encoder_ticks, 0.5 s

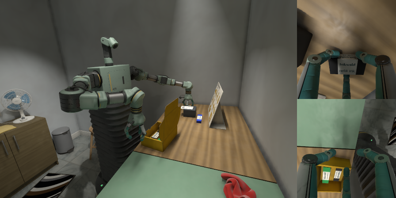R joints 84 41 -95 110 121 -102 -70, 437 -177 149, -10 2 -99, -98 15 11, 61, tips 0 -39 147, 33 19 146, -33 19 147. L joints 32 68 -36 45 107 -93 -15, 356 705 22, -2 -3 -100, -98 20 2, 55, tips 0 34 145, 28 -11 145, -36 -21 147. Torso joints 407. Base. Camera 942 -658 561, -62 74 -28, 78 62 -7
3009,2512,971,3303,3420,887,1251,61,0,-39,147,33,19,146,-33,19,147,2414,2822,1641,2564,3260,990,1877,55,0,34,145,28,-11,145,-36,-21,147,407,0,0,2048

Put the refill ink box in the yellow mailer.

3008,2512,971,3303,3420,888,1250,61,0,-38,147,34,19,146,-33,19,147,2419,2950,1639,2819,3370,874,2074,40,0,27,143,15,-16,142,-16,-7,140,407,0,0,2048
